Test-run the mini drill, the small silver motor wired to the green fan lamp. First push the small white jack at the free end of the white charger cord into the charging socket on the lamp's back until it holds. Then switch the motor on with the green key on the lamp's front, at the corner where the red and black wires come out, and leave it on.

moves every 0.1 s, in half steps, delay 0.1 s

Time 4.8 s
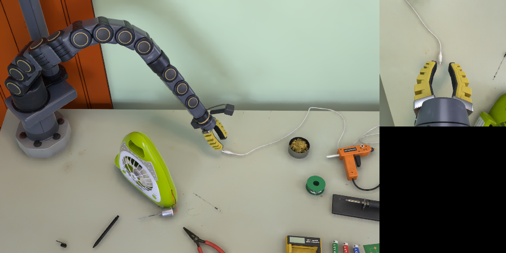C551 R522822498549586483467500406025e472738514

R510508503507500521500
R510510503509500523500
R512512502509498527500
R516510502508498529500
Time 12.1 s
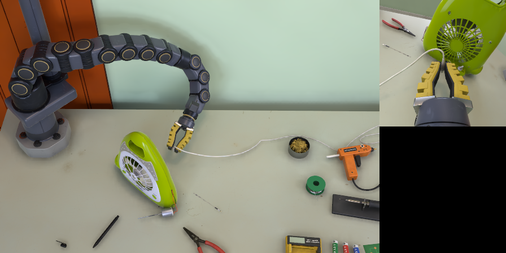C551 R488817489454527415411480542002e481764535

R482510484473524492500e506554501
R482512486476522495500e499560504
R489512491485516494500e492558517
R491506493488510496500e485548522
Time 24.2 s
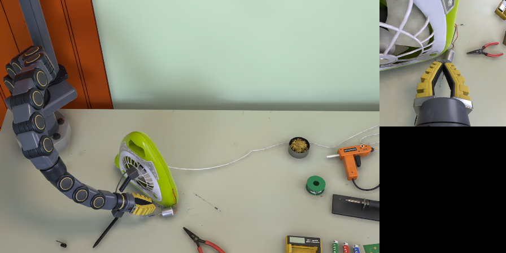C551 R466826442573564523542484411000e410750439

hold
hold
hold
hold
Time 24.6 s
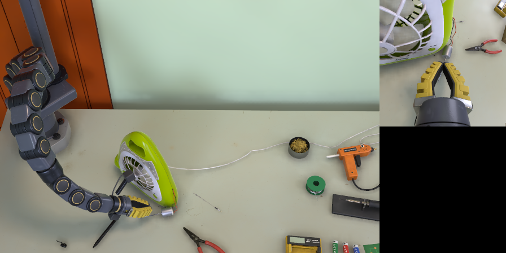C551 R465826441573564523542484411000e410750439

hold
hold
hold
hold
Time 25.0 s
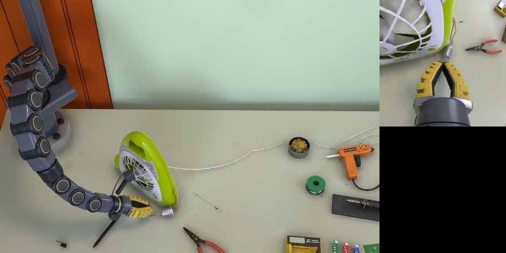C551 R465826441573564523542484411000e410750439

hold
hold
hold
hold
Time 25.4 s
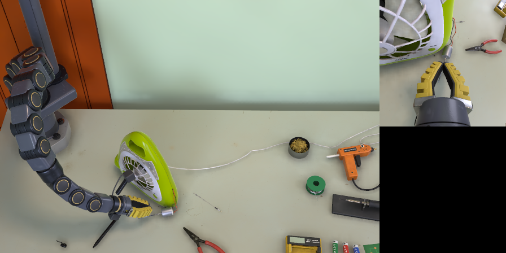C551 R465826441573564523542484411000e410750439

R502500500
R507502505498502500500
R521502523
R534502537500500500500
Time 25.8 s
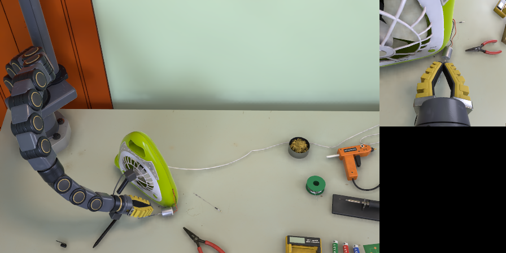C551 R468826443573564522542483411000e411750441

R525502527
R507500509
R482498484
R466496465
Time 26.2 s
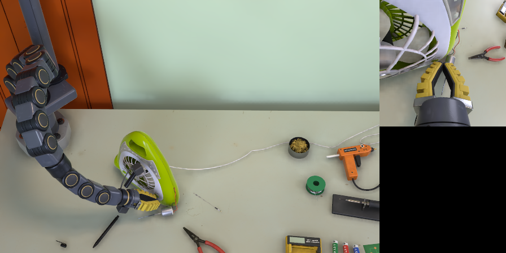C551 R470826446573564523542484411000e413751442

R473496472
hold
hold
hold
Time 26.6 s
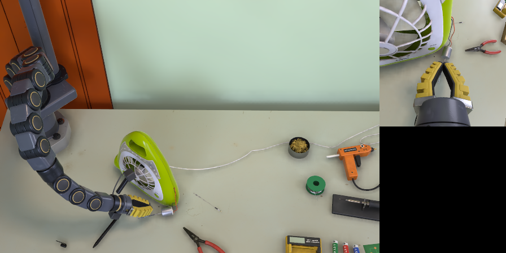C551 R466826442573564523542484411000e410750440

hold
hold
hold
hold
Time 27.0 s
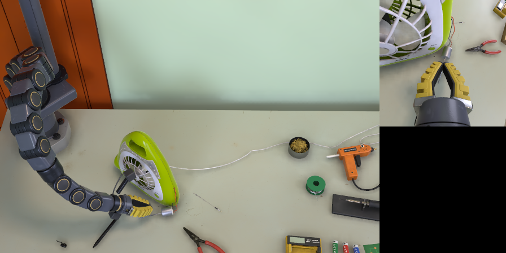C551 R466826442573564523542484411000e410750440

hold
hold
hold
hold
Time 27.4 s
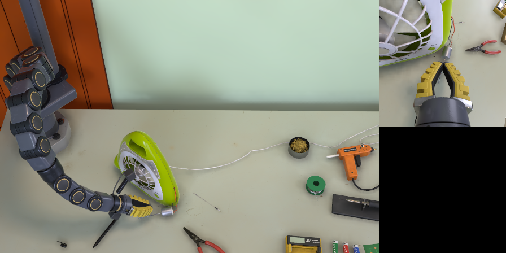C551 R466826442573564523542484411000e410750440

hold
hold
hold
hold
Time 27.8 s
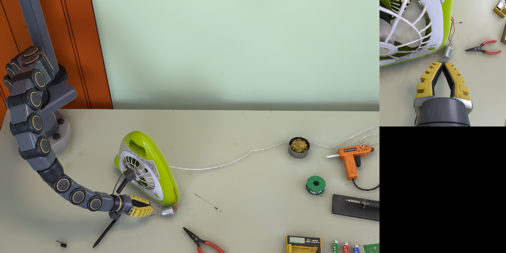C551 R466826442573564523542484411000e410750440

hold
hold
hold
hold
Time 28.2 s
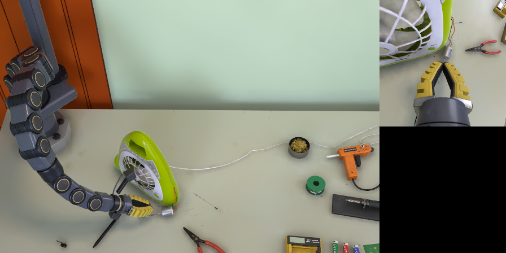C551 R466826442573564523542484411000e410750440

hold
hold
hold
hold
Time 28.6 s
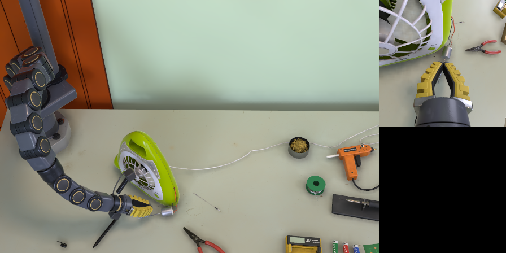C551 R466826442573564523542484411000e410750440

hold
hold
hold
hold
